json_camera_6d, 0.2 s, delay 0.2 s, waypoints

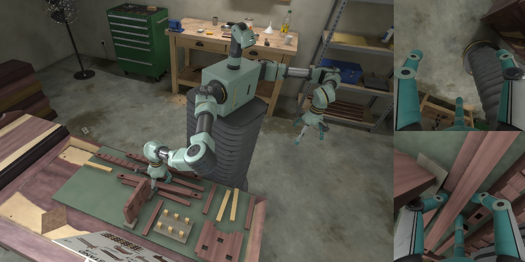R -192 264 1091, -4 77 63, 27 -60 75, 51, tips 0 -34 147, 29 17 147, -29 17 147. L 552 19 1109, -3 74 67, -71 46 -53, 142, tips 0 82 147, 71 -41 147, -71 -41 147. Base. Camera 969, 3 -74 -67
{"right": {"position": [-0.192, 0.264, 1.091], "rotation": [-0.962, -0.201, 0.186, 0.271, -0.600, 0.753], "gripper": 0.051, "thumb": [0.000, -0.034, 0.147], "index": [0.029, 0.017, 0.147], "middle": [-0.029, 0.017, 0.147]}, "left": {"position": [0.552, 0.019, 1.109], "rotation": [0.700, 0.492, -0.517, -0.713, 0.456, -0.532], "gripper": 0.142, "thumb": [0.000, 0.082, 0.147], "index": [0.071, -0.041, 0.147], "middle": [-0.071, -0.041, 0.147]}, "base": [0.000, 0.000, 0.000]}

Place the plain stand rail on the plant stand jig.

{"right": {"position": [-0.192, 0.264, 1.091], "rotation": [-0.962, -0.200, 0.186, 0.270, -0.600, 0.753], "gripper": 0.042, "thumb": [0.000, -0.029, 0.147], "index": [0.024, 0.014, 0.147], "middle": [-0.025, 0.015, 0.147]}, "left": {"position": [0.552, 0.018, 1.109], "rotation": [0.701, 0.492, -0.517, -0.713, 0.456, -0.533], "gripper": 0.142, "thumb": [0.000, 0.082, 0.147], "index": [0.071, -0.041, 0.147], "middle": [-0.071, -0.041, 0.147]}, "base": [0.000, 0.000, 0.001]}
